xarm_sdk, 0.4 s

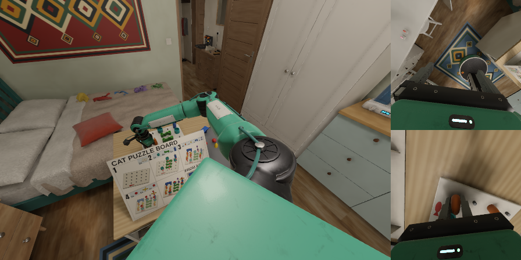R 631 -317 45, 0 1 -100, 100 0 0, 23. L 519 461 447, 0 0 -100, 0 -100 0, 110. Base. Head -55 43. Camera 103 -67 695, 42 -60 -68, -82 -57 0
right.set_servo_cartesian([631.4, -317.0, 44.8, 179.9, -0.6, 89.8])
right.set_gripper_position(178)
left.set_servo_cartesian([518.9, 460.9, 446.7, 179.9, 0.1, 0.0])
left.set_gripper_position(850)
base.move(0.0, 0.0, 0.0)
head.move(-55.1, 43.0)

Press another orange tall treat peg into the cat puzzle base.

right.set_servo_cartesian([631.5, -316.3, 37.1, 179.9, -0.6, 89.8])
right.set_gripper_position(2)
left.set_servo_cartesian([518.5, 461.2, 446.8, 179.9, 0.1, 0.0])
